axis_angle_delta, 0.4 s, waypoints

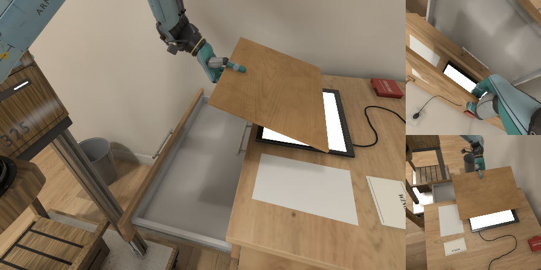R 584 469 977, 100 -1 -1, -1 0 -100, 3, tips 16 38 124, 21 56 125, 5 56 125, -13 55 121, -27 52 109. Camera 672 -172 1290, -24 72 -65, 96 29 -3

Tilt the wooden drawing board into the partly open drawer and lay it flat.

position: -4.1 -0.9 0.2; rotation: -0.19 -0.87 0.45 1.1; gripper: 0.0; thumb: 0.5 3.8 -2.3; index: -0.1 -2.2 -1.0; middle: 0.0 -1.3 -0.6; ring: 0.1 -0.4 -0.1; little: 0.0 -0.2 -0.1
